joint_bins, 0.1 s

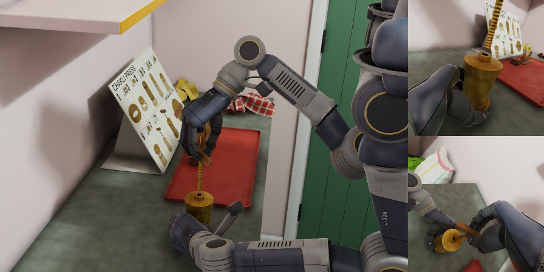R joints -79 54 63 105 -27 -94 -48, 431 66 1029, 4 -2 -100, 67 74 1, 9, tips 16 34 124, 24 58 125, 7 58 125, -10 43 56, -22 42 51. L joints -2 -6 11 83 75 -58 -39, 428 64 825, 1 -79 -61, -96 17 -24, 56, tips 15 -11 124, 21 -82 125, 5 -82 125, -13 -82 122, -27 -80 109. Torso joints 639. Base. Camera 121 926 1511, 30 -85 -44, -94 -35 3

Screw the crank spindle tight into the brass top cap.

127 127 128 128 128 130 129 0 128 128 128 128 128 128 128 128 128 128 128 128 128 128 128 128 128 128 128 128 128 128 107 128 128 128 128 128 128 128 128 128 128 128 128 128 128 128 128 128 128 128
